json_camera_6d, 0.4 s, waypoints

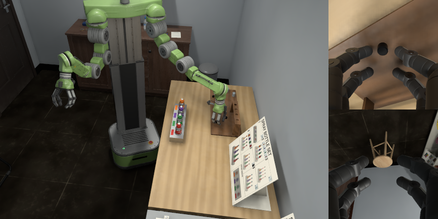R -565 -27 1507, -14 97 19, 97 17 -18, 40, tips 18 -28 146, 18 28 147, -18 28 146, -18 -28 146. L 370 76 1811, 8 81 58, 61 -51 61, 31, tips 19 23 147, 18 -23 147, -18 -23 147, -18 23 147. Base. Camera 1254, 2 -76 -65
{"right": {"position": [-0.565, -0.027, 1.507], "rotation": [0.204, -0.159, 0.966, 0.969, 0.170, -0.177], "gripper": 0.040, "thumb": [0.018, -0.028, 0.146], "index": [0.018, 0.028, 0.147], "middle": [-0.018, 0.028, 0.146], "ring": [-0.018, -0.028, 0.146]}, "left": {"position": [0.370, 0.076, 1.811], "rotation": [-0.789, -0.305, 0.534, 0.609, -0.505, 0.611], "gripper": 0.031, "thumb": [0.019, 0.023, 0.147], "index": [0.018, -0.023, 0.147], "middle": [-0.018, -0.023, 0.147], "ring": [-0.018, 0.023, 0.147]}, "base": [0.000, 0.000, 0.000]}

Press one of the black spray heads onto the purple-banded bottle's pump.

{"right": {"position": [-0.566, -0.027, 1.507], "rotation": [0.205, -0.160, 0.966, 0.969, 0.170, -0.177], "gripper": 0.040, "thumb": [0.018, -0.028, 0.147], "index": [0.018, 0.028, 0.147], "middle": [-0.018, 0.028, 0.146], "ring": [-0.018, -0.028, 0.146]}, "left": {"position": [0.369, 0.080, 1.814], "rotation": [-0.789, -0.302, 0.535, 0.609, -0.505, 0.612], "gripper": 0.030, "thumb": [0.019, 0.024, 0.147], "index": [0.018, -0.023, 0.147], "middle": [-0.018, -0.023, 0.147], "ring": [-0.018, 0.023, 0.147]}, "base": [0.000, 0.000, 0.000]}
